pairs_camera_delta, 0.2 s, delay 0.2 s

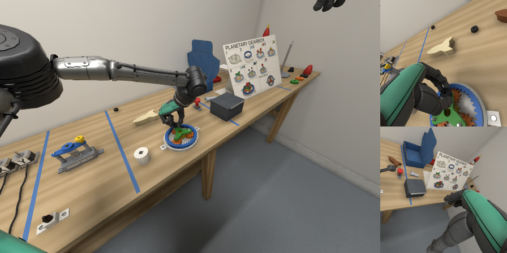R 238 -188 187, 6 75 66, 9 -66 74, 96, tips 15 -12 123, 21 106 124, 4 106 125, -13 107 122, -28 104 102. L -61 -11 522, 6 75 66, 91 24 -35, 16, tips 16 -31 124, 23 -62 125, 6 -63 125, -10 -40 63, -21 -39 56. Base. Camera 385, -7 -75 -66

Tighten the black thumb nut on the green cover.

R: position x=+0 y=+0 z=+1 rotation rx=-0.1 ry=+0.1 rz=+0.0 | L: position x=-1 y=+1 z=-1 rotation rx=+2.9 ry=+37.4 rz=+32.6 grip=-15 thumb thumb_x=+1 thumb_y=-25 thumb_z=-10 index index_x=-2 index_y=+12 index_z=-4 middle middle_x=+0 middle_y=+11 middle_z=-5 ring ring_x=+0 ring_y=+0 ring_z=-4 little little_x=+0 little_y=+0 little_z=-3 | base forward=+0 left=+0 turn_left=+0.0
